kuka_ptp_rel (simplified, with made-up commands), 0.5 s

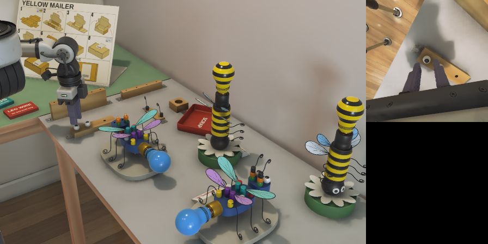R joints -107 86 99 142 -81 -87 10, 484 171 820, 0 -1 -100, 72 69 0, 26. Torso joints 614. Base. Camera 31 -945 1493, 53 68 -51, 79 -62 0

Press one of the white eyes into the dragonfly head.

PTP_REL {A1 -0.43, A2 -0.79, A3 2.21, A4 -0.48, A5 2.20, A6 0.81, A7 0.63}
